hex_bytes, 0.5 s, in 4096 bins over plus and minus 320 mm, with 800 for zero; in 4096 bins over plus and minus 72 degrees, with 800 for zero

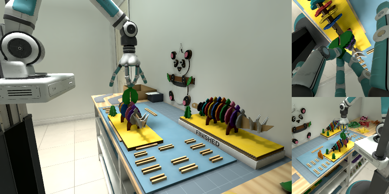R -80 113 788, 0 100 0, 40 0 -92, 2, tips 0 -8 146, 96 -31 142, 6 8 147, -6 8 146, -89 -29 145. Base. Camera 371, 0 22 97, 100 1 0

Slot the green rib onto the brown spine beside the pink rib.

7EE7FC8257F3837800F3C800800800800800800800800800800800800800800800800800800
